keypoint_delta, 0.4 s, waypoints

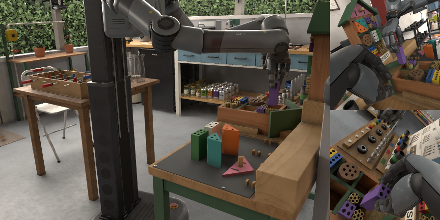R 390 251 1107, -1 100 1, 59 0 81, 25, tips 17 25 124, 25 67 125, 6 67 125, -13 40 62. L 439 230 1365, -27 85 -46, -19 42 89, 10, tips 17 -34 123, 25 -60 124, 6 -60 125, -14 -60 121. Base. Camera 441, -1 29 96, 100 3 0

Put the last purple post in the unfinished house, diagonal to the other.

R499516501508500511490500488t500505499i500499499m500498499r500501499 L499500501502498495500502503t500500500i500500501m500499500r500500500 B500500500
